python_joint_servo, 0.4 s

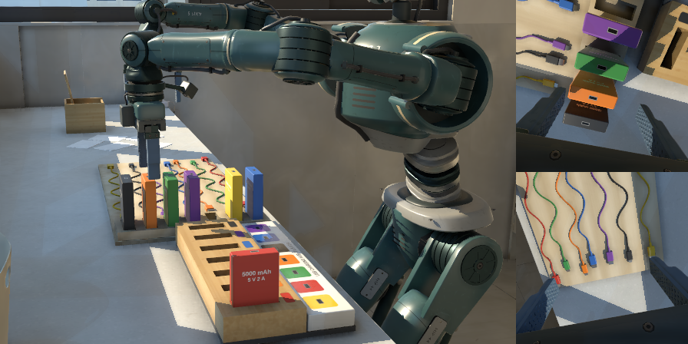R joints 122 58 -118 80 -68 91 -73, 497 -387 187, 0 11 -99, 100 2 1, 110. L joints 103 19 -102 67 -75 89 -129, 560 104 134, -2 0 -100, -7 100 0, 86. Torso joints 379. Base. Camera 675 1311 431, -25 -94 -25, -97 25 1
right.servo_j([2.135, 1.017, -2.055, 1.396, -1.191, 1.592, -1.273])
right.gripper.move(0.110)
left.servo_j([1.799, 0.323, -1.776, 1.165, -1.312, 1.551, -2.258])
left.gripper.move(0.086)
torso.move(0.379)
base.move(0.000, 0.000, 0.000)

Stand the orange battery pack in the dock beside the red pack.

left.servo_j([1.791, 0.289, -1.766, 1.132, -1.315, 1.549, -2.305])
